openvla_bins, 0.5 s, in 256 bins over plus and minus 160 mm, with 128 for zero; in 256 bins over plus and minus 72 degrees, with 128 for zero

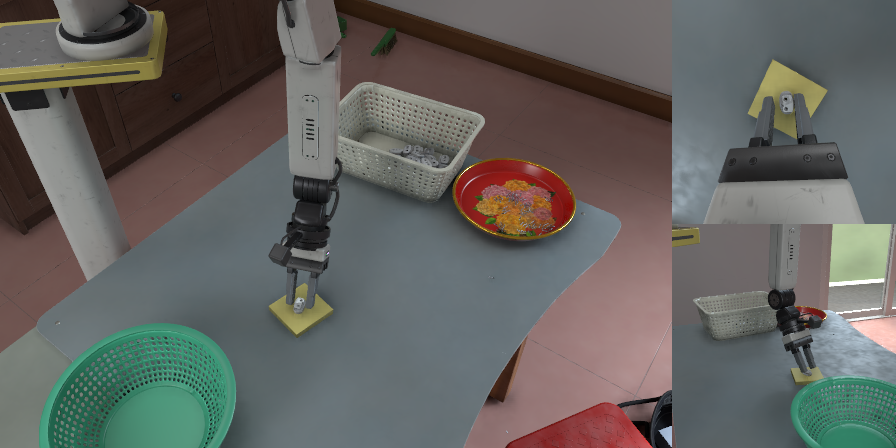R -57 120 1020, -12 97 23, -96 -17 21, 22. Camera 832, -3 -71 -70

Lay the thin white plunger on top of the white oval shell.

127 97 97 128 128 128 180
